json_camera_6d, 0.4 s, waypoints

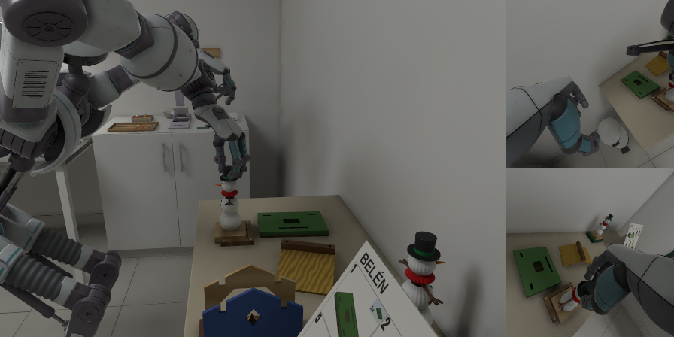R -63 1 985, 0 95 32, 61 26 -75, 36, tips 21 29 153, 34 85 154, 9 86 154. L -123 -219 1227, 1 94 34, -100 1 -1, 41, tips 22 -16 147, 22 -101 148, 9 -54 93. Base. Camera 522, -1 -94 -33
{"right": {"position": [-0.063, 0.001, 0.985], "rotation": [0.794, -0.197, 0.575, 0.608, 0.259, -0.751], "gripper": 0.036, "thumb": [0.021, 0.029, 0.153], "index": [0.034, 0.085, 0.154], "middle": [0.009, 0.086, 0.154]}, "left": {"position": [-0.123, -0.219, 1.227], "rotation": [0.013, 0.335, -0.942, -1.000, 0.013, -0.009], "gripper": 0.041, "thumb": [0.022, -0.016, 0.147], "index": [0.022, -0.101, 0.148], "middle": [0.009, -0.054, 0.093]}, "base": [0.000, 0.000, 0.000]}

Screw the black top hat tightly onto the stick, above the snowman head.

{"right": {"position": [-0.064, 0.002, 0.985], "rotation": [0.086, -0.326, 0.941, 0.996, 0.021, -0.083], "gripper": 0.036, "thumb": [0.022, 0.029, 0.153], "index": [0.034, 0.086, 0.154], "middle": [0.009, 0.087, 0.154]}, "left": {"position": [-0.123, -0.218, 1.227], "rotation": [0.013, 0.337, -0.942, -1.000, 0.013, -0.009], "gripper": 0.041, "thumb": [0.022, -0.015, 0.147], "index": [0.022, -0.101, 0.148], "middle": [0.009, -0.054, 0.093]}, "base": [0.000, 0.000, 0.000]}
